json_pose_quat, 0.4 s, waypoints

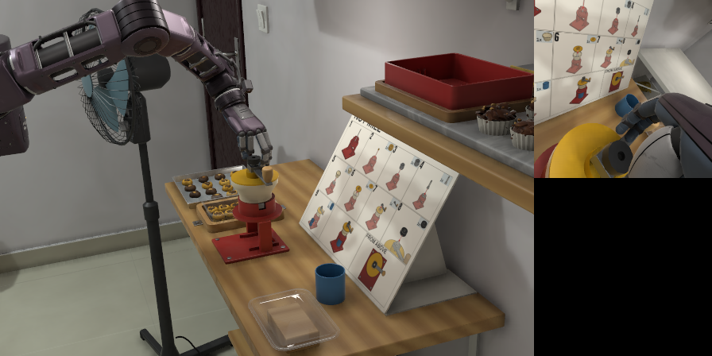R 571 -159 203, 0 0 -100, 37 -93 0, 49, tips 13 9 104, 20 70 105, 6 70 105, -8 34 55, -18 32 48. Base. Camera 200 -1433 666, 28 89 -36, 95 -32 -6
{"arm": {"position": [0.571, -0.159, 0.203], "rotation": [0.000, 0.982, 0.188, 0.000], "gripper": 0.049, "thumb": [0.013, 0.009, 0.104], "index": [0.020, 0.070, 0.105], "middle": [0.006, 0.070, 0.105], "ring": [-0.008, 0.034, 0.055], "little": [-0.018, 0.032, 0.048]}, "base": [0.000, 0.000, 0.000]}

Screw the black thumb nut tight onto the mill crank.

{"arm": {"position": [0.569, -0.159, 0.203], "rotation": [0.000, 0.827, 0.562, -0.001], "thumb": [0.013, 0.008, 0.104], "middle": [0.006, 0.071, 0.105], "ring": [-0.008, 0.034, 0.056], "little": [-0.018, 0.032, 0.050]}, "base": [0.000, 0.000, -0.001]}
